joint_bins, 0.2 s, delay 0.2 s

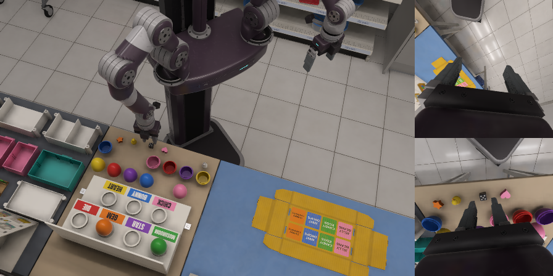R joints 72 22 76 101 -1 -19 -28, 108 -334 69, 0 1 -100, 69 72 1, 34. L joints 15 -1 3 126 0 52 -15, 324 256 424, 0 0 -100, 0 100 0, 94. Torso joints 846. Base. Camera 850 -556 1405, -41 28 -87, 52 85 3

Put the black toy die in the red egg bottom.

129 143 131 113 128 125 129 93 128 128 128 128 128 128 128 255 128 128 128 128
